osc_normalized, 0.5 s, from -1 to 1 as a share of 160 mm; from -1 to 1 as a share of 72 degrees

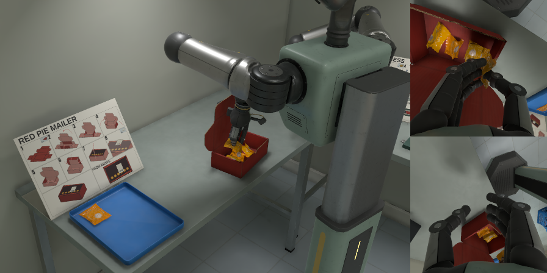R 419 -257 134, -13 10 -99, -97 21 15, 30, tips 0 -25 145, 23 23 147, 0 23 146, -23 23 147. L 396 54 136, 12 4 -99, -55 83 -4, 1, tips 0 19 143, 23 5 144, 0 0 146, -23 5 144. Base. Camera -718 1028 1051, 69 -51 -52, -58 -81 2

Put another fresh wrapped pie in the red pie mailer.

[0.001, 0.000, 0.000, 0.000, 0.000, 0.000, 0.52, 0.000, 0.000, 0.000, 0.000, 0.000, 0.000, 0.000, 0.000, 0.000, 0.000, 0.000, 0.000, 0.184, -0.313, -0.084, 0.028, 0.012, -0.144, 1.00, 0.000, 0.000, 0.000, 0.000, 0.000, 0.000, 0.000, 0.000, 0.000, 0.000, 0.000, 0.000, 0.000, 0.000, 0.000]
